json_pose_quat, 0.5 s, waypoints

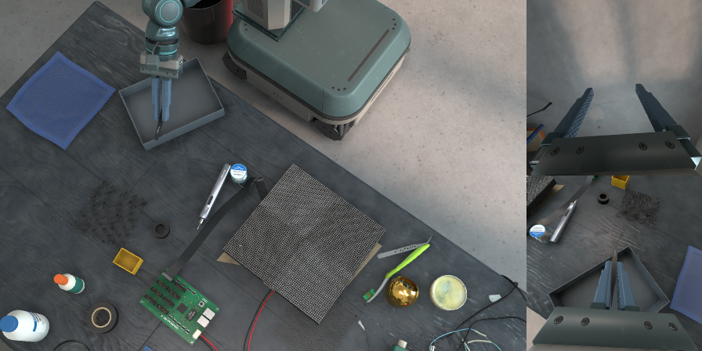R 26 -715 811, 28 -57 -77, -90 -44 0, 8. L 793 169 757, 0 0 -100, 0 100 0, 80. Camera 537 -981 1944, -21 24 -95, 80 60 -2
{"right": {"position": [0.026, -0.715, 0.811], "rotation": [0.179, 0.797, -0.500, 0.286], "gripper": 0.008}, "left": {"position": [0.793, 0.169, 0.757], "rotation": [0.001, 0.000, -1.000, -0.001], "gripper": 0.080}}

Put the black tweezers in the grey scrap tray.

{"right": {"position": [-0.008, -0.708, 0.811], "rotation": [0.193, 0.770, -0.542, 0.275], "gripper": 0.000}}
